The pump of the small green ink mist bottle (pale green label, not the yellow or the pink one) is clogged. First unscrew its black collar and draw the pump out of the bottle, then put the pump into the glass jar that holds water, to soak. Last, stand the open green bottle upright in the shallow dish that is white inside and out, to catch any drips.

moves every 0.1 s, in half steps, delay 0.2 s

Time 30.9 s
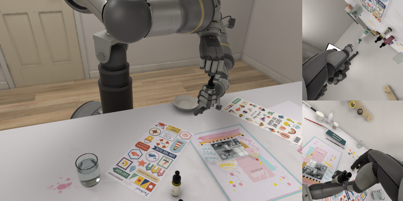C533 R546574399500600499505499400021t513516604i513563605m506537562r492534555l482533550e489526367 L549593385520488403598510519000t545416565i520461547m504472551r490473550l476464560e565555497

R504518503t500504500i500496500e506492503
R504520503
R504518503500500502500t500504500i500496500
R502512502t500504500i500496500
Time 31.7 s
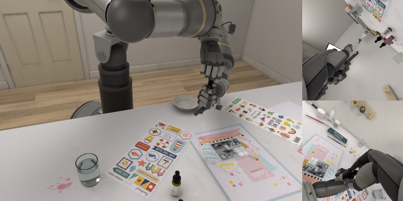C533 R547578400498600500505500400011t513523604i513556605m506537562r492534555l482533550e491526368 L549593385520488403598510519000t545416565i520461547m504472551r490473550l476464560e564555497

R500502500502496500500t500501500i500498500
R500502500502476500500t500506498i501494498m500500499r500500499l500500499
R500500500500452500500t501510497i502490497m500500497r500500497l500500498
R500500498500424498500t501511496i502489496l501500498e448476472
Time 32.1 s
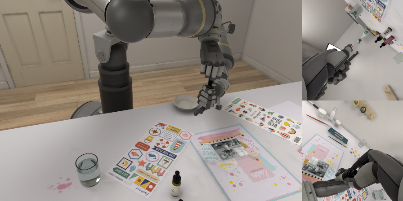C533 R547578400498600501508501400010t513524605i513555606m506537562r492534555l482533550e491526368 L549594385520488403598510519000t545416565i520461547m504472551r490473550l476464560e564555497

R500500498502404498500t500512497i501489497m500500497l501500498
R498498500502394500500i501489497m500500497r500500498l501501498
R500500500502390500500r500500498e408478470 L498500500
R500500500502390500500m500500497r500500498l500500498
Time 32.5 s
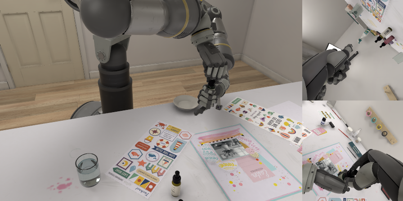C533 R547578400498600500563501422008t513525604i513553605m506537558r492534553l483533548e480522362 L549593385520488403598510519000t545416565i520461547m504472551r490473550l476464560e564555496

R500500500504394499500
R500500500504406499500m500500498r500500498l500500498
R500500498502418500500m500500498r500500498e472478496
R502500498502422500500
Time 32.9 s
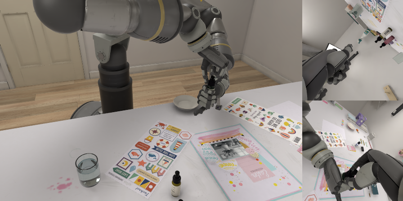C533 R547578400498600501599502490008t514525604i513553605m506537555r492533550l482533545e462518357 L549593385520488403598510519000t545416565i520461547m504472551r490473550l476464560e564555497

R502500498502426498500
R500500498500430498500m500501499r500501499l500501499
R500500500500430500500
R502500502502424500500
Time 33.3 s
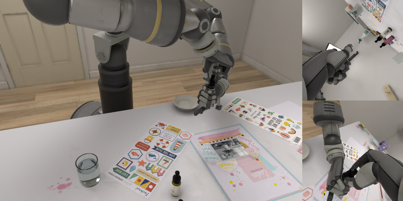C533 R547578399498600501590502544008t514525604i513553605m506537553r492533549l482534544e459515356 L549593385520488403598510519000t545416565i520461547m504472551r490473550l476464560e564555497

R502500502502418500500e533540507
R500500500502412498500t498511496r500501499l500501499
R498500500502402500500
R500500502502392500500
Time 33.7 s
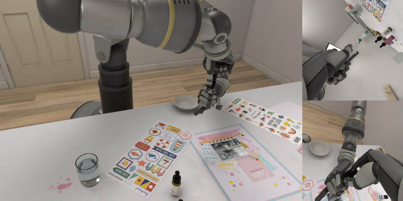C533 R547578399498600500553501585008t514525604i513553605m506538553r492534548l482535543e464518357 L549593385520488403598510519000t545416565i520461547m504472551r490473550l476464560e564555496

R502500502502388500500e591508528
R500500502502388500500
R500498502500388500500e589490538
R500498502500388500500
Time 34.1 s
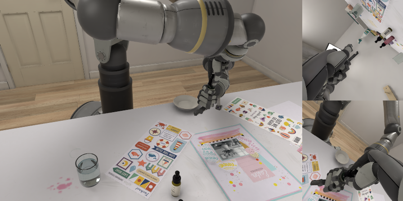C533 R547578399499600501478499598008t514526604i513554605m506538553r492535547l482535543e479523362 L549593385520488403598510518000t545416565i520461547m504472551r490473550l476464560e564555496

R500498500500386500500e573486540
R500500500500386500500e565468538
R500498500498388500500e555452537
R500498500498396500500e543446533
